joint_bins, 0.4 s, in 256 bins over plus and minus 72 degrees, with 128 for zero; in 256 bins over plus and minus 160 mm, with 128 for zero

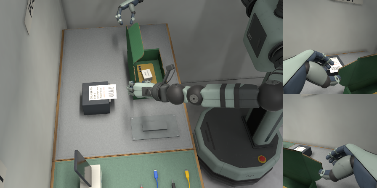R joints 129 38 19 81 -21 -21 4, 646 -203 990, 6 79 -61, 100 -4 5, 30, tips 13 18 105, 17 61 106, 3 61 106, -11 61 102. L joints 127 46 38 91 0 -11 -6, 634 162 995, 11 -79 -61, -99 -9 -6, 30, tips 13 -18 104, 18 -61 105, 4 -61 105, -11 -61 102. Torso joints 642. Base. Camera 717 939 1935, -8 -61 -79, -99 12 1

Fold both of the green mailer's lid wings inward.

126 126 129 130 128 133 128 84 128 130 128 128 125 128 128 126 128 128 126 128 125 126 129 129 127 132 129 71 128 125 128 128 132 128 128 132 128 128 132 128 128 128 128 128
